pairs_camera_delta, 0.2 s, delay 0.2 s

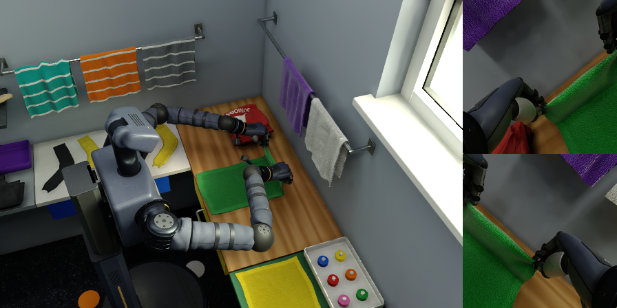R 221 101 1965, 34 50 80, 79 -61 4, 0, tips 16 39 124, 22 51 126, 4 49 126, -12 47 122, -28 49 109. L 152 -45 2101, 39 59 71, -91 38 18, 0, tips 16 -40 125, 22 -53 126, 3 -48 125, -12 -47 122, -28 -49 109. Base. Camera 2397, -1 -69 -73

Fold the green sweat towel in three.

R: position x=-46 y=+24 z=-1 rotation rx=+7.1 ry=+8.1 rz=-8.6 thumb thumb_x=+4 thumb_y=+39 thumb_z=-22 index index_x=-3 index_y=-22 index_z=-11 middle middle_x=+1 middle_y=-14 middle_z=-8 ring ring_x=+0 ring_y=+0 ring_z=+0 little little_x=+0 little_y=+1 little_z=+0 | L: position x=-48 y=+25 z=-2 rotation rx=+1.8 ry=+11.2 rz=-8.2 thumb thumb_x=+5 thumb_y=-42 thumb_z=-25 index index_x=-3 index_y=+25 index_z=-13 middle middle_x=+2 middle_y=+11 middle_z=-6 ring ring_x=+0 ring_y=-1 ring_z=+0 little little_x=+0 little_y=-1 little_z=+0 | base forward=+0 left=+0 turn_left=+0.0
